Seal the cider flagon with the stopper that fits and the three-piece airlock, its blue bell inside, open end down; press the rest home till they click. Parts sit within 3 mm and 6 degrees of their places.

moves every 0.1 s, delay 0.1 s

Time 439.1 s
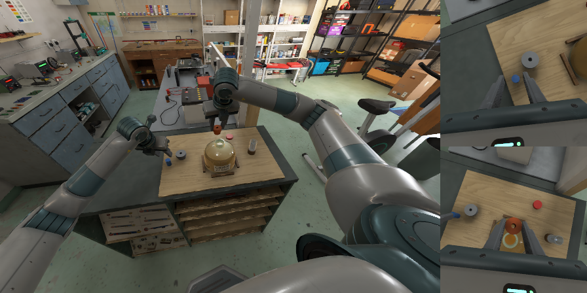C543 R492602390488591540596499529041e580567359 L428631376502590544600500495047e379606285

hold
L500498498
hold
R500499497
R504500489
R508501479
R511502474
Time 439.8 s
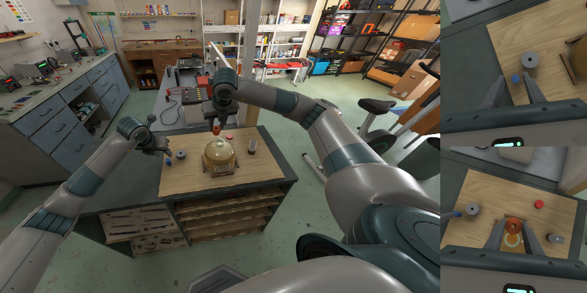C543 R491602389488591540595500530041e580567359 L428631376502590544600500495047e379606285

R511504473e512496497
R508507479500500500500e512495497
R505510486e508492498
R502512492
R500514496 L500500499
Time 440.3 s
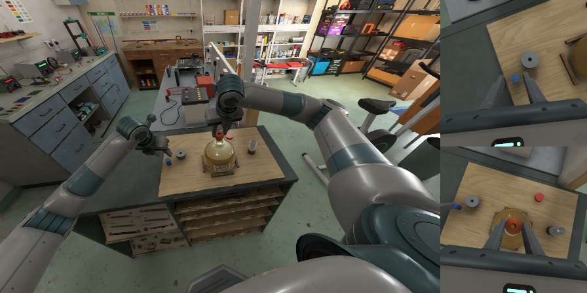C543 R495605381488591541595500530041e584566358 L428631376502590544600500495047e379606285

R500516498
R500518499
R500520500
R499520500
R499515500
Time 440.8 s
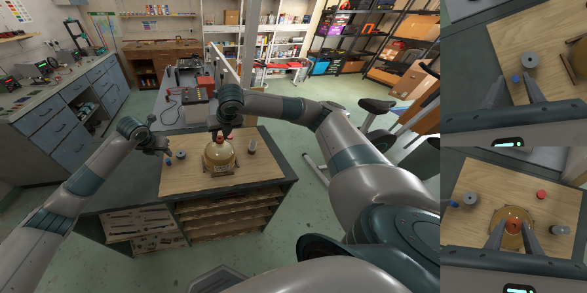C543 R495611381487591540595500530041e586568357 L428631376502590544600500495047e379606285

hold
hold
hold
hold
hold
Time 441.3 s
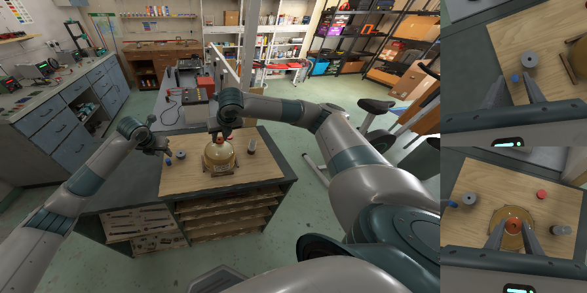C543 R495612382487590541595500530041e586569358 L428631377502590544600500495047e379606286

R499507499
R500502499499500499520
R500501499
hold
hold
R500494496
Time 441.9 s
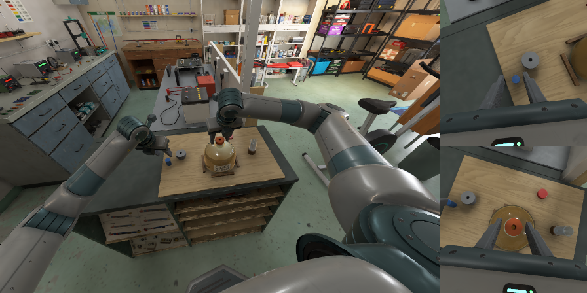C544 R495613381488591540595500530061e586569356 L428631376502590544600500494047e379606285

R500488497
R501481500
R510473504
R523470509
R540478514499503500500
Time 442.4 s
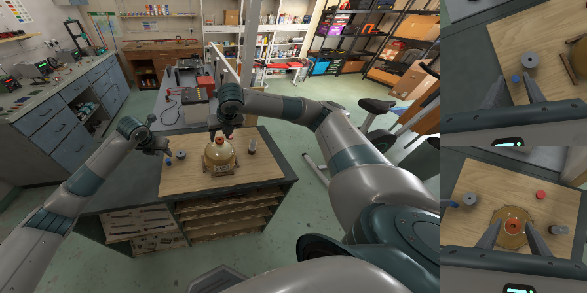C543 R495608381488591541595500530061e586567357 L428631376502590544600500495047e379606285

R553492519499506500500
R561506522499509500500e549496476
R564516524499511500500
R564522524499512500500
R563525523498512500500
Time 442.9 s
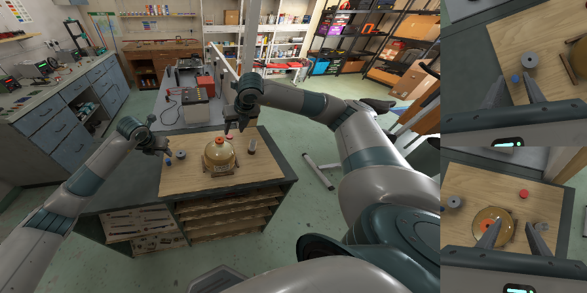C543 R513606388491591540597500523061e601564350 L428631376502590544600500494047e379606285

R560527522499512500500
R556529520499511499500
R544528516499510499500
R531525510499508499500
R517517505
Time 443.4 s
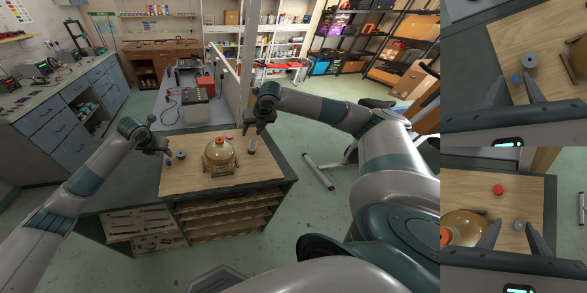C543 R535616397497592539600500508061e616566340 L428631376502590544600500494047e379606285

R508509502
hold
hold
hold
hold
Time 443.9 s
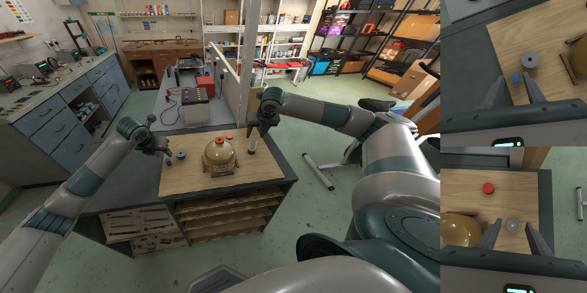C543 R540621398499592539600500503061e618567338 L428631376502590544600500495047e379606285

R499508499
R499517499
R499526498
R500530498
R500529498
R500525499
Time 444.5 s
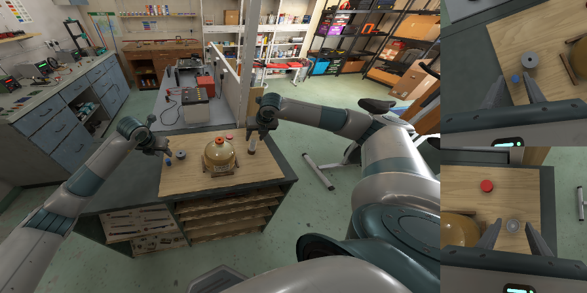C543 R540627398499592539600500503061e618570337 L428631376502590544600500495047e379606285

R500518498
hold
hold
hold
R499499499
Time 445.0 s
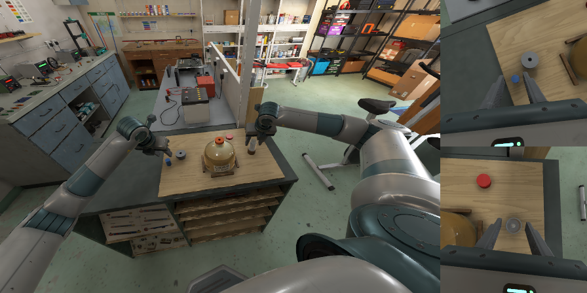C543 R540634398499592539600500503061e618572337 L428631376502590544600500495047e379606285

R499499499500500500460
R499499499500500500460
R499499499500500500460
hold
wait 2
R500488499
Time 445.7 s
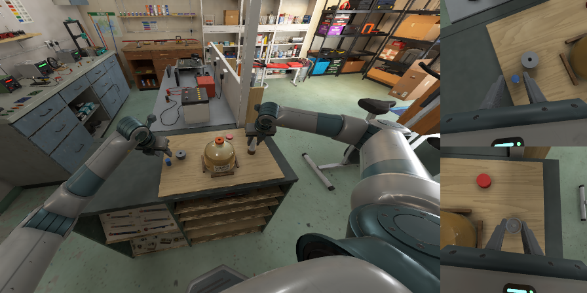C543 R540635398499592539600500503036e618572337 L428631376502590544600500495047e379606285

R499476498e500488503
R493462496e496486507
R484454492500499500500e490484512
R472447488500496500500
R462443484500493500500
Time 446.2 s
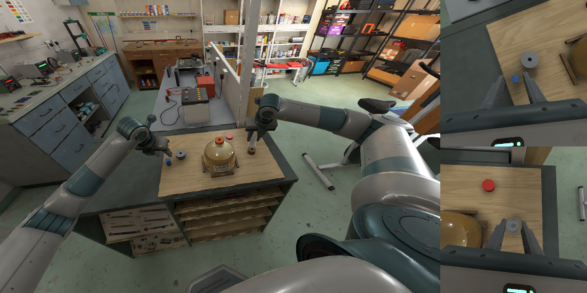C543 R538624397498592539600500504038e618569338 L428631376502590544600500495047e379606285

R455441481500489500500
R452441479500486500500
R451441479500485500500
R452444479500485500500
R459452482500487500500
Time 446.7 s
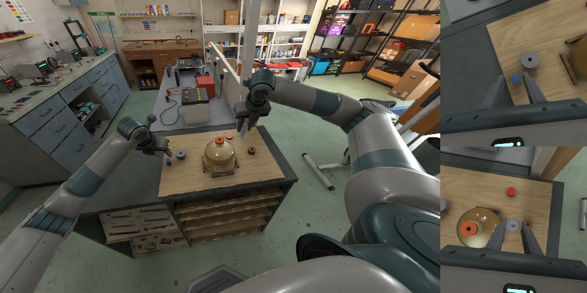C543 R521603391492592538598500519036e608563346 L428631376502590544600500495047e379606285

R467462486500489500500
R479476490
hold
hold
R498497498
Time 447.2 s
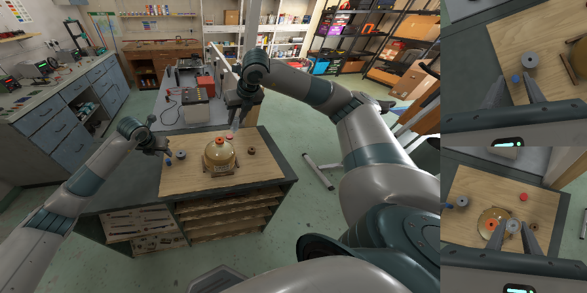C543 R511592387488592537596500530036e599558352 L428631376502590544600500495047e379606285

hold
hold
R488499494
R476499489
R463499484e465495516
R457499481e462485517 Le501500501
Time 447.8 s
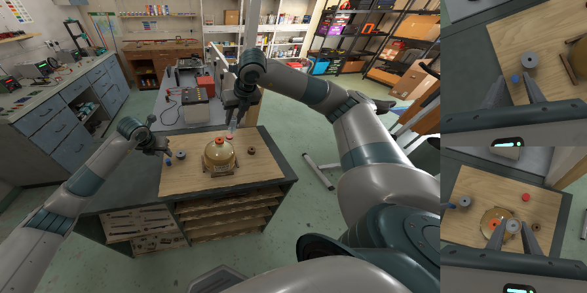C543 R508591385488592537595501530036e596558353 L428631376502590544600500495047e379606285

R462501483e467484514
R471503486
R482507491
R489510494
R495514497
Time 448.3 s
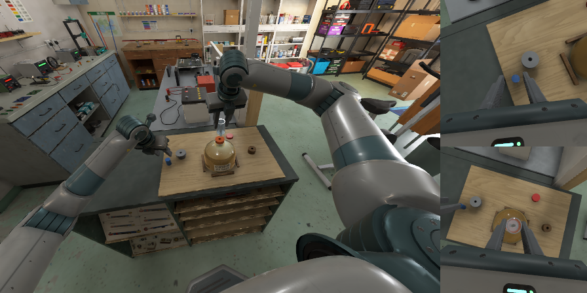C543 R496592381488592537595500530036e585553358 L428630376502590544600500495047e379606285

R498516498
R499518498
R499519498
R499521499
R499521500
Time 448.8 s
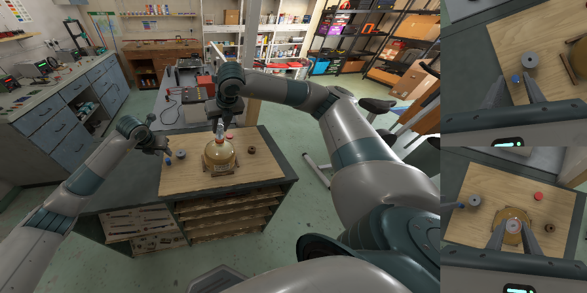C543 R495598380488592537595500530036e585556358 L428630376502590544600500495047e379605285

R499516500
hold
hold
hold
hold
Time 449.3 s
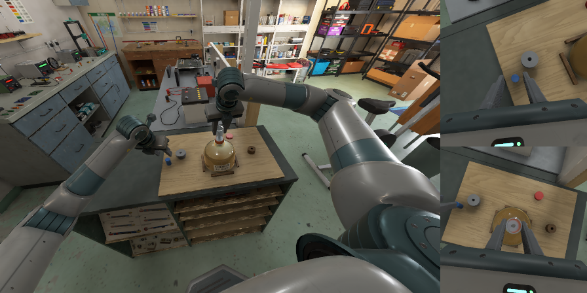C543 R495600381488592538596500530036e585558359 L428630377502590544600500495047e379606286

hold
R499506500
R500501499499499499519
R500500499
R499497499500500500500
hold
R500493496 L500499497
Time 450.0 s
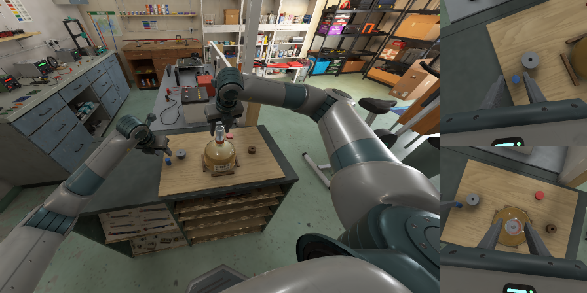C544 R495601381489592537595500530055e585558358 L428630376502590544600500494047e379605285

R500484497 L501509498
R500474501500500500511 L501521500
R501471516500501500500 L502529501
R502476532500502500500 L502530501
R503487550501505500500 L501522501
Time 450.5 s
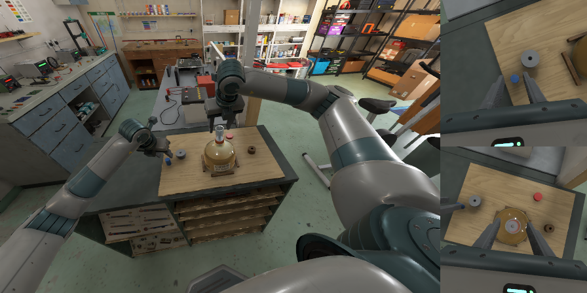C543 R495595381488592537595500530066e584555359 L429635376502590544600500495047e380608284

R505498561501508500500 L501513500500500500460
R510506567502510500500 L501506500500500500460
R515510569502512500500 L500502499500500500461
R524512567502512500500
R532513564502513500500
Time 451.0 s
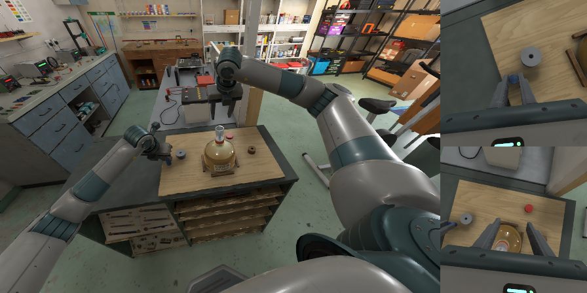C543 R497594403492592538598500521066e582555359 L429640377502590544600500495023e381610283

R540514560502512500500e509503497
R547514555503512500500
R550516550503512500500
R548518544503512500500
R539521534502510500500
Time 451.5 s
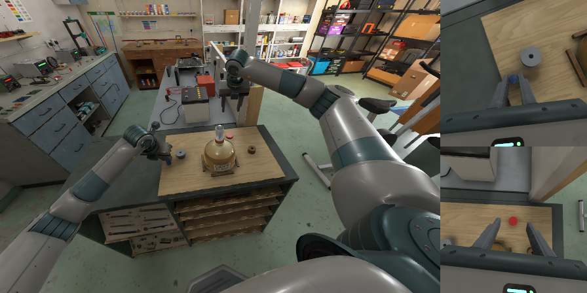C543 R512598425498591541600500505066e585556358 L429640377502590544600500495023e380610283

R527522523502508500500
R515517512
hold
R503503501
hold
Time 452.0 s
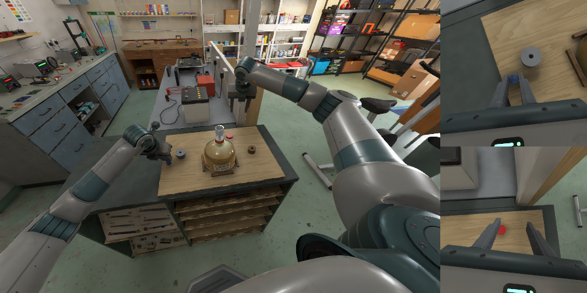C543 R522606435502591542600500495066e588559357 L429640377502590544600500495023e380610283

hold
hold
L506489499
L514476499
L527460500500501500500
L538449500500502500500e513466531
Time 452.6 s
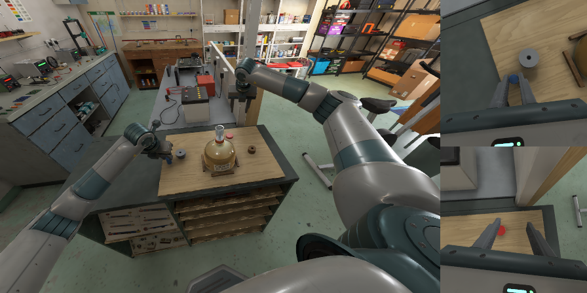C543 R523606435502591542600500495066e589559357 L431636377503590544600500494023e381609284

L546444500500504500500e515458536
L551443500500505500500e513448538
L553443499500506500500e517447538
L554443499500506500500e518442537
L555443499500506500500e524445535
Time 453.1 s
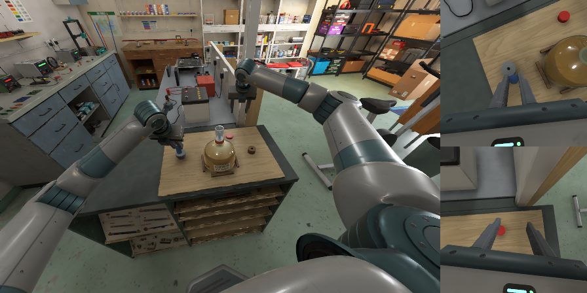C543 R523607435502591542600500495066e589559356 L449617377504590544599500489023e386595297

L554443499500506500500e526442533
L554443499500506499500e528442530
L554443500500507499500e530437528
L553444500500506499500e530436524
L551447499500506500500
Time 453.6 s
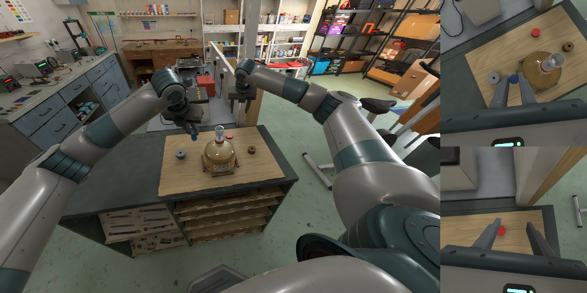C543 R522607435502591542600500495066e589559356 L469596377508590543598500482023e395573309

L544454499500505500500
L534464498500504500500
L522476499
hold
hold
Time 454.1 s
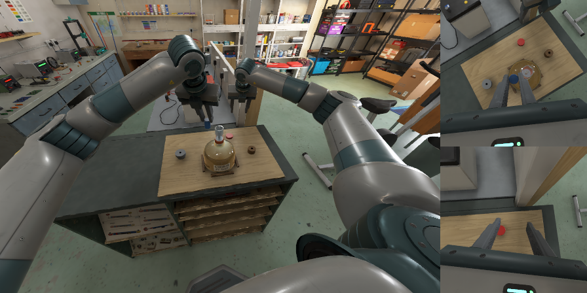C543 R522607435502591542600500495066e588559356 L483581377510590542597501476023e406556315

hold
hold
hold
L513499501
L525500504
L532502505
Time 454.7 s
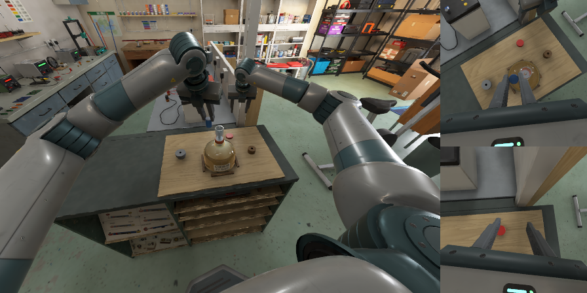C543 R522607435502591542600500495066e588559356 L485581378510590542597500476023e408555316

L530505505
L521508503
L512512501
L504516500
L501519499
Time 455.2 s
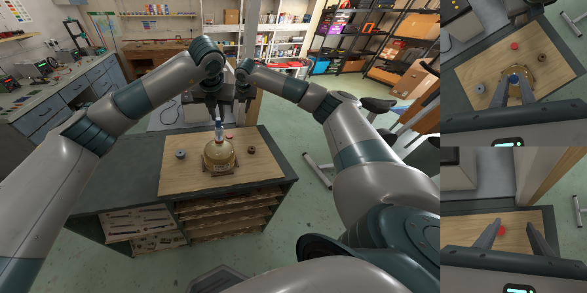C543 R522607435502591542600500495066e588559356 L494583380510590542597501476023e416554318

L501521498
L501520498
L500515498
hold
hold
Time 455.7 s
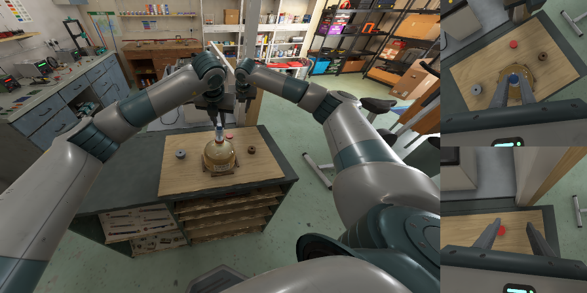C543 R522607435502591542600500495066e588559356 L495590380510590543597500476023e416559317

hold
hold
L499499499500500500519
hold
hold
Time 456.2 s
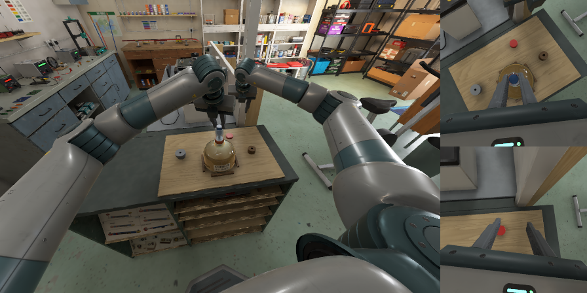C543 R522607435502591542600500495066e588559356 L495592380510590542597500476040e416560317

hold
R498500498 L500497498
R494510496 L500490498
R488522494 L498482496
R481539491 L489477486
